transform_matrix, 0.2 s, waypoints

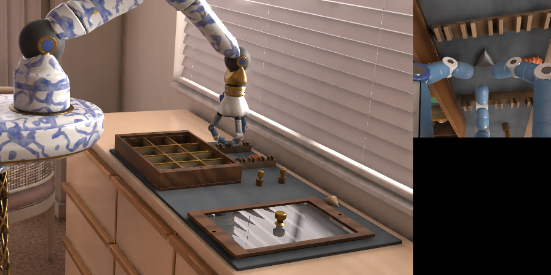R 606 -24 54, 0 0 -100, 80 -61 0, 27, tips 0 -21 132, 19 10 133, -18 10 132. Base. Camera -336 -1683 614, 44 85 -27, 89 -44 7
matrix: 0.606 0.795 -0.001 0.606 0.795 -0.606 -0.002 -0.024 -0.002 0.001 -1.000 0.054; gripper: 0.027; thumb: 0.000 -0.021 0.132; index: 0.019 0.010 0.133; middle: -0.018 0.010 0.132
base: 0.000 0.000 0.000

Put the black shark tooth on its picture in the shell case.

matrix: 0.598 0.802 0.003 0.606 0.802 -0.598 -0.002 -0.024 0.000 0.003 -1.000 0.029; middle: -0.019 0.010 0.132
